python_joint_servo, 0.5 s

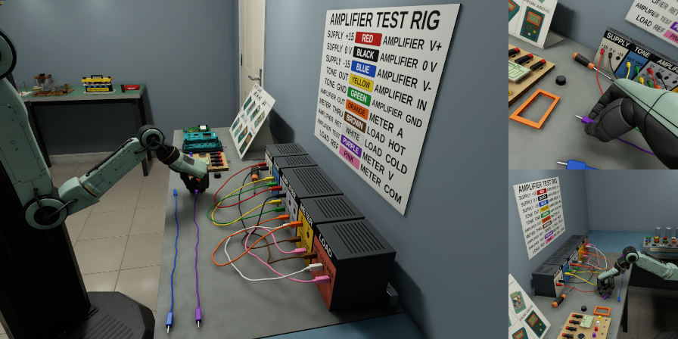R joints -64 -3 124 -8 -85 31, 286 415 20, -14 16 -98, 82 57 -2, 0, tips 20 43 149, 21 72 151, 8 52 90, -13 48 80. Torso joints 571. Base. Camera 944 -334 576, -44 78 -44, 87 49 1
arm.servo_j([-1.109, -0.052, 2.171, -0.140, -1.480, 0.544])
arm.gripper.move(0.000)
arm.move_thumb(0.020, 0.043, 0.149)
arm.move_index(0.021, 0.072, 0.151)
arm.move_middle(0.008, 0.052, 0.090)
arm.move_ring(-0.013, 0.048, 0.080)
torso.move(0.571)
base.move(0.000, 0.000, 0.000)

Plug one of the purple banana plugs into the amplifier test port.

arm.servo_j([-1.109, -0.053, 2.167, -0.137, -1.482, 0.544])
arm.move_thumb(0.021, 0.061, 0.142)
arm.move_index(0.024, 0.051, 0.143)
arm.move_middle(0.008, 0.052, 0.086)
arm.move_ring(-0.013, 0.048, 0.076)
